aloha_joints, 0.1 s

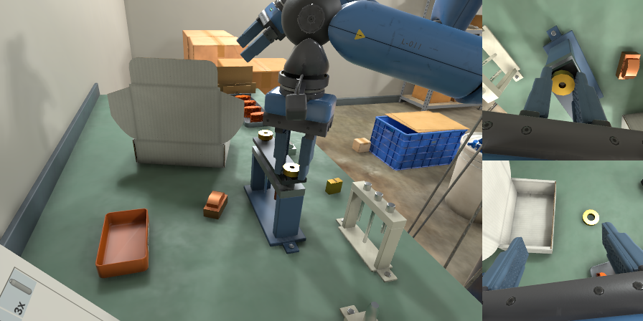R joints 11 6 112 4 -72 161, 607 -298 267, 72 -7 -69, 8 -98 18, 94. L joints -13 20 84 0 -104 -104, 543 111 148, 0 0 -100, 89 -45 0, 28. Torso joints 845. Base. Camera 646 540 399, -4 -87 -49, -100 3 3
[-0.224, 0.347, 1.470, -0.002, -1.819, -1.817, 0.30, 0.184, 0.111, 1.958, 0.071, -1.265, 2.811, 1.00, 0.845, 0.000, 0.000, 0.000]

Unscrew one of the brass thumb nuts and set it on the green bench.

[-0.225, 0.350, 1.462, 0.000, -1.816, -1.348, 0.00, 0.186, 0.113, 1.954, 0.073, -1.264, 2.810, 1.00, 0.845, 0.000, 0.000, 0.000]
